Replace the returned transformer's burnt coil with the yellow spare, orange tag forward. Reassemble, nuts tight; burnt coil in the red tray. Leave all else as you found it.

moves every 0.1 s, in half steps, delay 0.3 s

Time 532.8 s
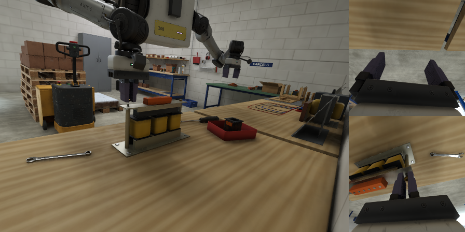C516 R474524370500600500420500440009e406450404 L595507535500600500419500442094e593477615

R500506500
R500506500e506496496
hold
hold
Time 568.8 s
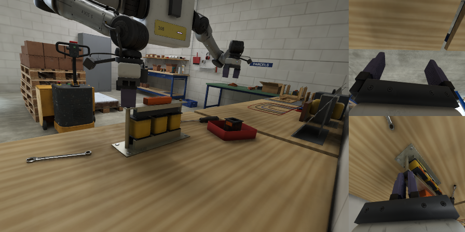C516 R475528370500600500486500599009e406454405 L595507535500600500419500442094e593477615

R500500502500622500500
R500500502500622500500e498504502
R500500502500622500500
R500500502500622500500
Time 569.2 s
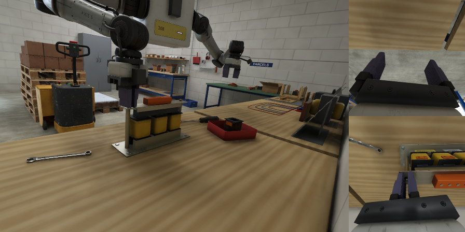C516 R474528370500600500567500574009e406455406 L595507535500600500419500442094e593477615

R500500502500622500500
R500500502500622500500e500504502
R500500502500622500500
R500500502500622500500
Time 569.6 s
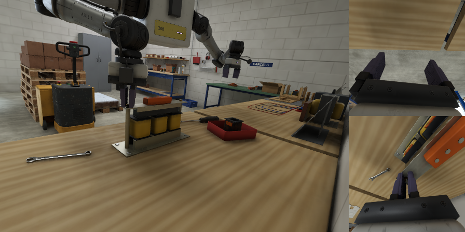C516 R474528370500600500600500496009e406457406 L595507535500600500419500442094e593477615

R502500502500620500500
R502502502500612500510e500506502
R502502500500572500500
R502502500500530500500
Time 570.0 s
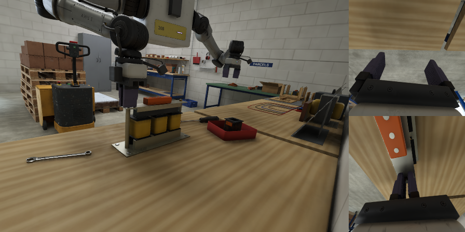C516 R474528370500600500561500421009e405458407 L595507535500600500419500442094e593477615

hold
hold
R500502498
hold
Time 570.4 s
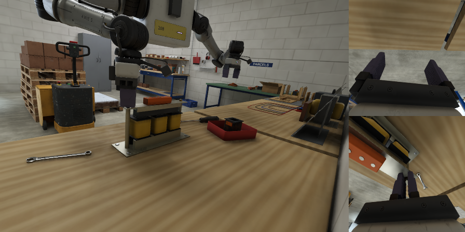C516 R474528370500600500512500401010e405459407 L594507535500600500419500442094e593477615

hold
R500488500500496500511
R498476498498486500500
R487466491492456499500
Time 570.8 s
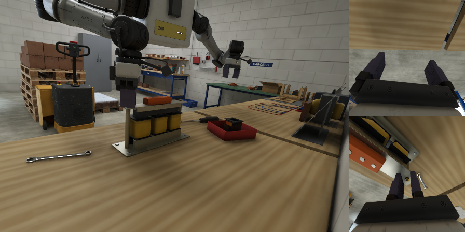C516 R475528370500600500511500401019e405459407 L595507535500600500419500442094e593477615

R473468484486426499500
R460484475480406503500
R452504469473398506500
R450518468471398512500e461480515
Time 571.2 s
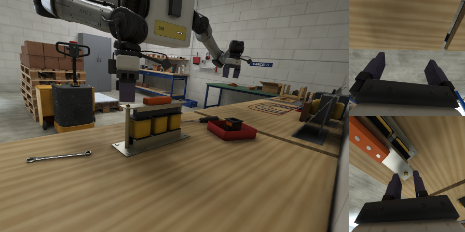C516 R473523369501600496532496405030e404457407 L595507535500600500419500442094e593477615

R448524470471398518500e467482514
R450526470474398524500e473486512
R450530470478398528500
R452532473486396533500
